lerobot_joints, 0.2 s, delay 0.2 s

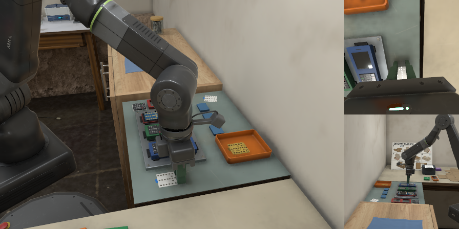R joints 59 40 84 2 53 -27, 273 -477 13, 5 -3 -100, -55 -83 0, 20. Torso joints 322. Camera -47 -774 469, 59 59 -55, 70 -71 -1
{"j1.pos": 59.3, "j2.pos": 40.2, "j3.pos": 84.3, "j4.pos": 1.8, "j5.pos": 52.5, "j6.pos": -26.9, "grip.pos": 19, "t1.pos": 321.8}

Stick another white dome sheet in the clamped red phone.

{"j1.pos": 60.2, "j2.pos": 39.0, "j3.pos": 86.9, "j4.pos": 1.8, "j5.pos": 51.3, "j6.pos": -27.8, "grip.pos": 19, "t1.pos": 321.6}
